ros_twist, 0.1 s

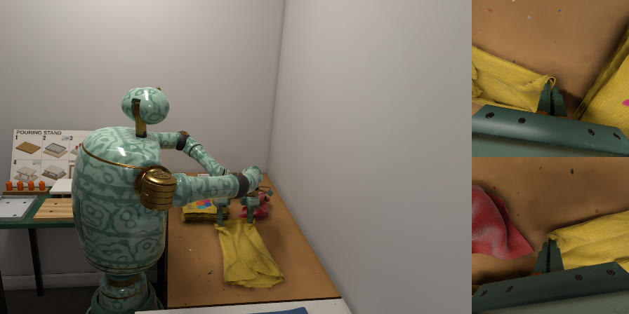R 561 17 47, -1 -8 -100, -21 -97 8, 3. L 427 44 46, -7 -28 -96, 23 93 -29, 3. Base. Camera -212 -1250 878, 44 83 -34, 89 -45 7

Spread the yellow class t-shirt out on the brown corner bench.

right_twist: {linear: {x: 0.002, y: 0.017, z: -0.051}, angular: {x: 0.00, y: 0.00, z: 0.00}}
right_gripper: {position: 0.000}
left_twist: {linear: {x: 0.003, y: 0.018, z: -0.049}, angular: {x: -0.04, y: 0.01, z: 0.00}}
left_gripper: {position: 0.000}
cmd_vel: {linear: {x: 0.000, y: 0.000}, angular: {z: 0.00}}
